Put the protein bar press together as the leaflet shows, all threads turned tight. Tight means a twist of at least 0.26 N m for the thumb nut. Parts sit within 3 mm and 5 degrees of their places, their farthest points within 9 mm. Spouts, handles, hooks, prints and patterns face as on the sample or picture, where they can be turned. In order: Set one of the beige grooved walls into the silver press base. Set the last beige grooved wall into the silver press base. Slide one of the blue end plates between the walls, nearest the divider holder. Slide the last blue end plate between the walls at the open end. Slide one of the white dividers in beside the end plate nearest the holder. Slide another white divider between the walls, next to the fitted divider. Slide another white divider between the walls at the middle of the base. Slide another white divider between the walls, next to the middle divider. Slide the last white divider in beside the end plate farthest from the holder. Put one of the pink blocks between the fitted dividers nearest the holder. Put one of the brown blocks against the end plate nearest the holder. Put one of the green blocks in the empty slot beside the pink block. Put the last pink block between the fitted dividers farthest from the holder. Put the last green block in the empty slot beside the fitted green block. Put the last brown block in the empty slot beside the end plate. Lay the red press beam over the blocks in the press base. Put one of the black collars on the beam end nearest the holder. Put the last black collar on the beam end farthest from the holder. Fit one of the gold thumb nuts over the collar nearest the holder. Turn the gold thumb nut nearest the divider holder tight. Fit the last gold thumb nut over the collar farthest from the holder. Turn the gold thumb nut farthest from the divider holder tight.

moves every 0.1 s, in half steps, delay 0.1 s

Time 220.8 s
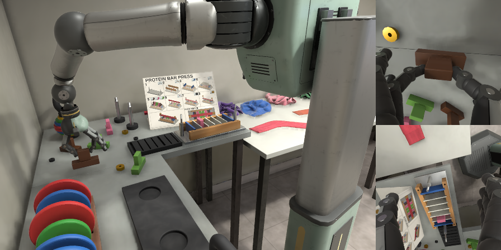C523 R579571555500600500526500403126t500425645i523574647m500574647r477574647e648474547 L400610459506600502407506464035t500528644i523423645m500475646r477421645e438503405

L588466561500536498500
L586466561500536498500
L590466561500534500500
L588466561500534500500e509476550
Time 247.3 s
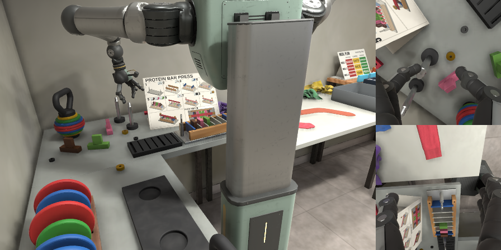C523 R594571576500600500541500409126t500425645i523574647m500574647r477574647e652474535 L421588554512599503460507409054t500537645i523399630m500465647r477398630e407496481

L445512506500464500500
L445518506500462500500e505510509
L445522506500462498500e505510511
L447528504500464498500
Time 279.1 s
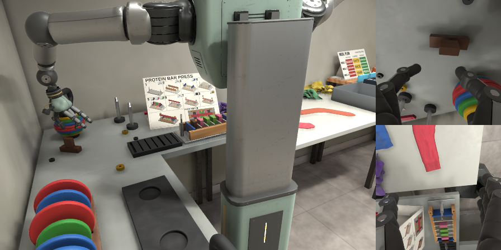C523 R609571580500600500538500408126t500425645i523574647m500574647r477574647e659476530 L362605505510599510404508525054t500537644i523397629m500464646r477398629e398501445

L496510497
hold
L503498496500498500500
hold
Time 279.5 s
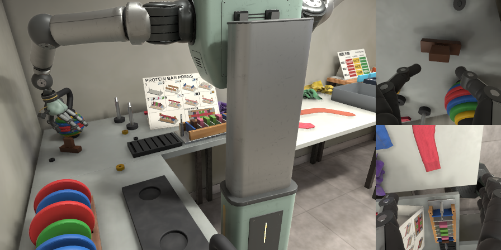C523 R609571580500600500538500408126t500425645i523574647m500574647r477574647e659476530 L359608505510599510403507524054t500537644i523397629m500464646r477398629e398502447

L502498498
hold
hold
L504498499
L508496499
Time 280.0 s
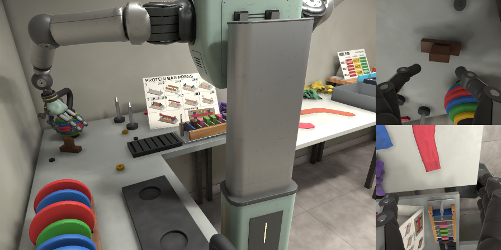C523 R609571580500600500538500408126t500425645i523574647m500574647r477574647e659476530 L359608505510599510403507523054t500537644i523397629m500464646r477398629e398503447

hold
hold
hold
L502508500
L502518500
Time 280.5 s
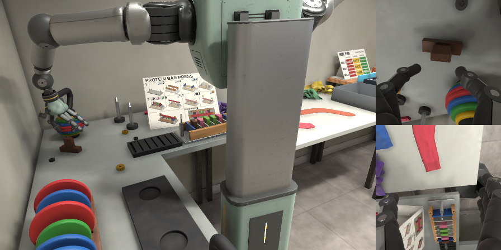C523 R609571580500600500538500408126t500425645i523574647m500574647r477574647e659476530 L359607505510599510403507523054t500537644i523397629m500464646r477398629e398502447

L502530498
L502538500500502502500
L500538498498502502500
L502530498
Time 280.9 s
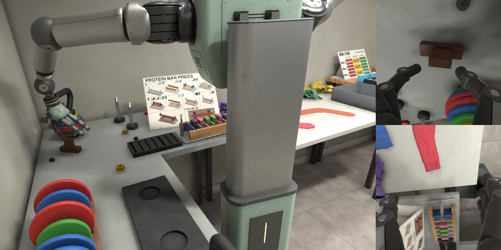C523 R609571580500600500538500408126t500425645i523574647m500574647r477574647e659476530 L359614505509599510403507524054t500537644i523397629m500464646r477398629e398505449

L502522498
L502516500
L502508498
hold
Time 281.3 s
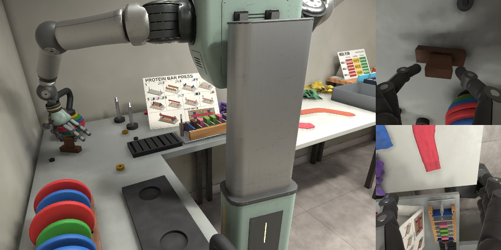C523 R609571580500600500538500408126t500425645i523574647m500574647r477574647e659476530 L359620505509599509403507524054t500537644i523397629m500464646r477398629e398507453

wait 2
Lt500497500m500503500
Lt500495500m500505500
hold
Lt500496500m500505500
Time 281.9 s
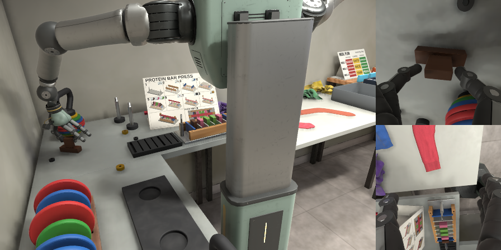C523 R609571580500600500538500408126t500425645i523574647m500574647r477574647e659476530 L359620505509599509403507524050t500535645i523397629m500467646r477398629e399508453

Lt500496500m500505500
Lt500496500
Lt500496500m500504500
Lt500499500m500505500
